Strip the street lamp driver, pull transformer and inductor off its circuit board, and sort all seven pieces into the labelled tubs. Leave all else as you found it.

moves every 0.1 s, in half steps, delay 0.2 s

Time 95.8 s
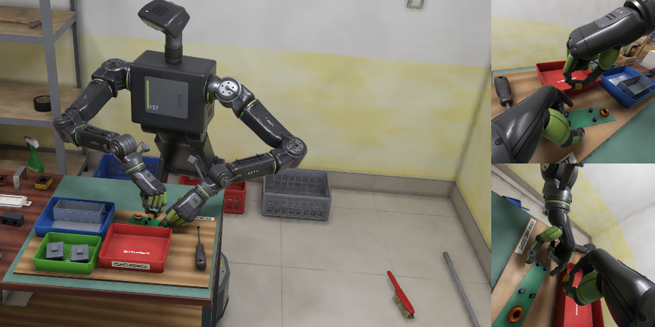C530 R450762615497598480591495460011t516530624i516566625m507545563r490543556l478542551e374727683 L460775630432572517524500597030t515483624i514419625m506456574r490460566l478461560e562741689

R492536462498512501500 L537446515496484486500t500499500
R494550487 L512480508499494494500
R497560499
R496558502
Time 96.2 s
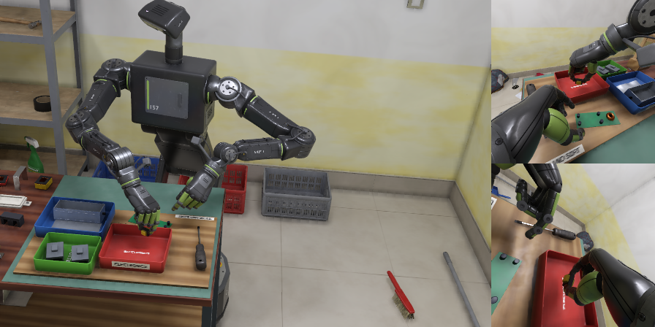C530 R448766600493598481585495447011t516530624i516566625m507545563r490543556l478542551e384726680 L469762632438579506511501599028t515483625i515423626m506456574r490460566l478461560e568732692

R499534503
hold
hold
hold
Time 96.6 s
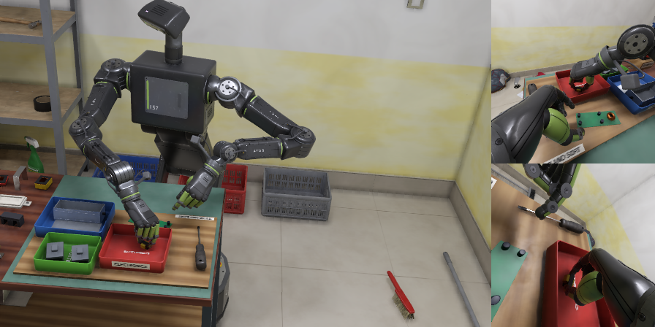C530 R448777599493598480584495446011t516530624i516566625m507545563r490543556l478542551e386731682 L469762632439579506510500599027t515482625i515423626m506456574r490460566l478461560e567732692

Rt503526490i504473489
Rt501509498i501491498
Rt500499500i499501500
Rt501497500i494503500
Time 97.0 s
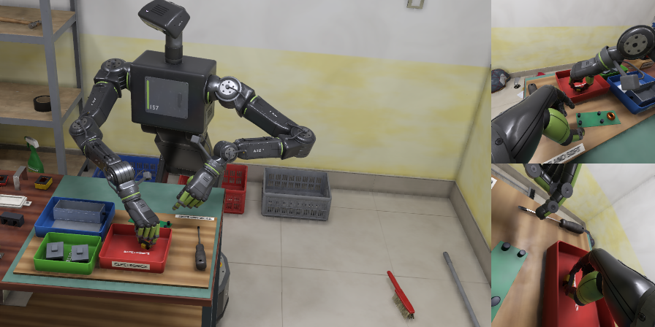C530 R448777599493598480584495447011t516530624i522566626m507545563r490543556l478542551e386731682 L469762632439579506510500599027t515482625i515423626m506456574r490460566l478461560e567732692

Rt501496500i498505500
Rt501490500i498509500m500499505r500498504l500499504
Rt500492500i498508499m500498507r500499504l500499503
Rt499495500i499503499m500498508r500498507l501498506
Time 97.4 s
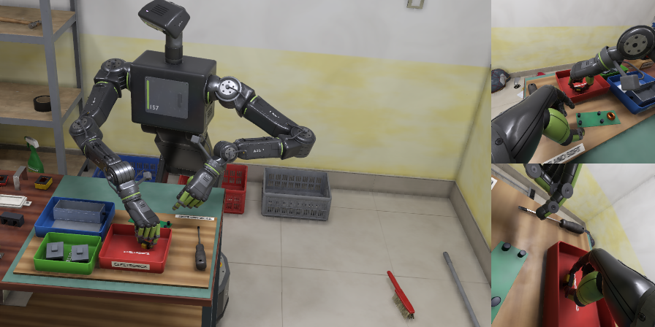C530 R448778599493598480584495447017t516526624i517570626m507545563r490543556l478542551e386732682 L469762632439579507510500599027t515482625i515423626m506456574r490460566l478461560e567732692

Ri499499500m500500506r500500504l500500503
Rr500500503l500500503
Rm499501503r500500502l500500502
Rt500501500r500500502
